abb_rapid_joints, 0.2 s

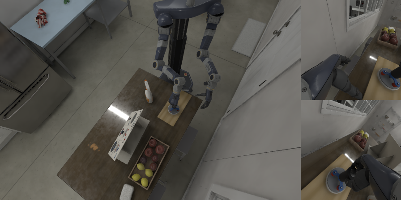R joints 25 49 -45 71 5 -83 51, 639 -262 131, 0 0 -100, 83 -56 0, 16, tips 14 25 124, 15 68 125, 7 44 65, -10 41 58, -21 40 53. L joints -28 50 28 54 4 -63 21, 663 -53 134, -6 -61 -79, -99 -8 14, 96, tips 15 12 123, 21 -106 124, 4 -106 125, -13 -107 122, -28 -104 102. Torso joints 736. Base. Camera 1100 -509 1425, -40 4 -92, 22 97 -6
T_ROB_R: MoveAbsJ [25.1,49.1,-45.0,71.0,4.9,-83.4,50.8], vmax, fine, tool0;
T_ROB_R: g_MoveTo 16.4;
T_ROB_R: Set_thumb [14.0,24.7,123.9];
T_ROB_R: Set_index [15.4,68.5,124.9];
T_ROB_R: Set_middle [6.8,43.6,64.6];
T_ROB_R: Set_ring [-9.7,40.5,57.7];
T_ROB_R: Set_little [-21.5,40.4,52.6];
T_ROB_L: MoveAbsJ [-28.4,49.8,27.9,54.4,4.0,-62.7,21.4], vmax, fine, tool0;
T_ROB_L: g_MoveTo 96.0;
T_ROB_L: Set_thumb [15.1,12.0,123.1];
T_ROB_L: Set_index [21.1,-105.7,124.2];
T_ROB_L: Set_middle [4.0,-106.2,125.3];
T_ROB_L: Set_ring [-12.5,-106.9,121.5];
T_ROB_L: Set_little [-28.1,-104.4,102.2];
Set_torso [736.1];
Set_base [0.0,0.0,0.0];

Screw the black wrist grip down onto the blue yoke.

T_ROB_R: MoveAbsJ [15.8,52.5,-41.6,60.9,-3.7,-93.7,72.9], vmax, fine, tool0;
T_ROB_R: g_MoveTo 1.1;
T_ROB_R: Set_thumb [20.1,58.0,111.6];
T_ROB_R: Set_index [20.3,36.2,111.3];
T_ROB_R: Set_middle [6.8,44.6,62.6];
T_ROB_R: Set_ring [-9.8,40.7,57.4];
T_ROB_R: Set_little [-21.2,40.7,51.7];
T_ROB_L: MoveAbsJ [-28.3,50.0,27.8,54.0,4.0,-62.6,21.4], vmax, fine, tool0;
T_ROB_L: Set_thumb [15.0,12.0,123.1];
T_ROB_L: Set_index [21.1,-105.6,124.2];
T_ROB_L: Set_ring [-12.6,-106.9,121.5];
Set_base [0.1,0.0,0.0];
